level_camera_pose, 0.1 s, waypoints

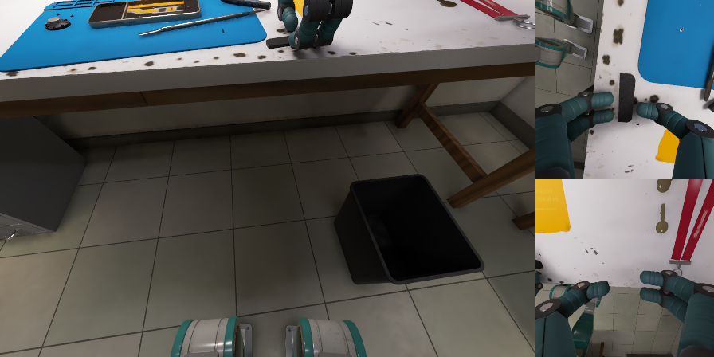R 232 29 327, 2 100 1, 97 -3 25, 35, tips 0 -27 129, 12 26 130, -12 26 130. L 37 114 281, 0 100 -2, -30 2 95, 26, tips 0 23 129, 12 -21 131, -12 -21 131. Base. Head 0 57. Camera 867, 0 84 54, 100 0 0
R558507332502600501597497525035t500500500i500500500m500500500 L509529320500600498470502595026t500500500i500500500m500500500 B500500500 E500500

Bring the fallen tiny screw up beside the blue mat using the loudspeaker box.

R558507332502600502597497525036i500501500m500501500 L507529320500600498470502595026t500499500 E500498
